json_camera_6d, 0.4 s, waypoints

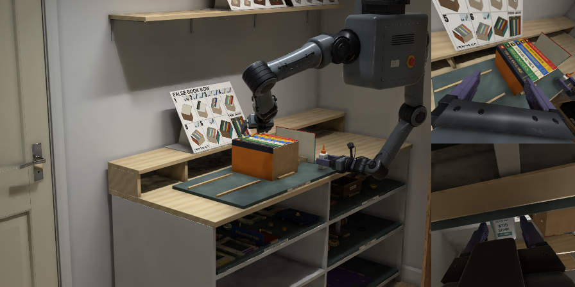R 503 74 3202, -75 -16 64, -66 18 -73, 71. L 165 -59 2899, -17 35 92, 98 -5 20, 94. Base. Camera 911, 0 -97 -24
{"right": {"position": [0.503, 0.074, 3.202], "rotation": [0.003, 0.971, 0.240, -0.659, 0.182, -0.730], "gripper": 0.071}, "left": {"position": [0.165, -0.059, 2.899], "rotation": [-0.120, -0.937, 0.330, 0.978, -0.053, 0.204], "gripper": 0.094}, "base": [0.000, 0.000, 0.000]}

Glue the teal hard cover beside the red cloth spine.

{"right": {"position": [0.507, 0.029, 3.188], "rotation": [0.097, 0.984, 0.150, -0.665, 0.176, -0.725], "gripper": 0.070}, "left": {"position": [0.165, -0.059, 2.899], "rotation": [-0.120, -0.936, 0.330, 0.978, -0.053, 0.204], "gripper": 0.094}, "base": [0.000, 0.000, 0.000]}
